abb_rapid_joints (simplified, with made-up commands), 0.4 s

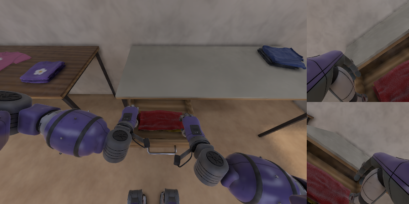R joints 40 54 -66 141 -34 -78 82, 392 -139 813, 46 0 -89, 89 -1 46, 30, tips 15 24 124, 21 70 125, 4 68 125, -12 67 122. L joints 99 40 -117 136 -6 -95 110, 426 87 818, 36 0 -93, -93 0 -36, 43, tips 15 -18 124, 21 -76 126, 4 -76 125, -13 -76 122. Torso joints 392. Base. Head 0 52. Camera 174 0 1265, 62 0 -78, 0 -100 0
T_ROB_R: MoveAbsJ [39.6,53.7,-66.0,140.6,-34.2,-78.1,81.7], v10, fine, tool0;
T_ROB_R: g_MoveTo 30.1;
T_ROB_R: Set_thumb [15.3,23.7,124.1];
T_ROB_R: Set_index [21.1,69.6,125.2];
T_ROB_R: Set_middle [4.0,67.9,125.4];
T_ROB_R: Set_ring [-12.3,66.7,121.9];
T_ROB_L: MoveAbsJ [98.8,39.8,-117.1,135.7,-6.2,-94.9,109.8], v10, fine, tool0;
T_ROB_L: g_MoveTo 42.7;
T_ROB_L: Set_thumb [15.1,-17.9,124.2];
T_ROB_L: Set_index [20.9,-75.6,125.5];
T_ROB_L: Set_middle [3.9,-75.6,125.0];
T_ROB_L: Set_ring [-12.7,-75.6,122.1];
Set_torso [392.0];
Set_base [0.0,0.0,0.0];
Set_head [0.1,51.6];

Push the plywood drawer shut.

T_ROB_R: MoveAbsJ [31.1,47.8,-74.0,138.1,-60.1,-80.7,85.6], v150, fine, tool0;
T_ROB_R: g_MoveTo 18.1;
T_ROB_R: Set_thumb [15.3,28.4,124.2];
T_ROB_R: Set_index [21.1,63.1,125.2];
T_ROB_R: Set_middle [4.0,59.8,125.5];
T_ROB_R: Set_ring [-12.3,56.9,122.0];
T_ROB_L: MoveAbsJ [99.9,46.3,-121.7,138.3,-14.2,-93.0,111.0], v80, fine, tool0;
T_ROB_L: g_MoveTo 42.9;
T_ROB_L: Set_thumb [14.9,-17.8,124.3];
T_ROB_L: Set_index [20.7,-76.3,125.3];
T_ROB_L: Set_middle [3.8,-75.7,125.0];
Set_base [0.1,0.0,0.0];
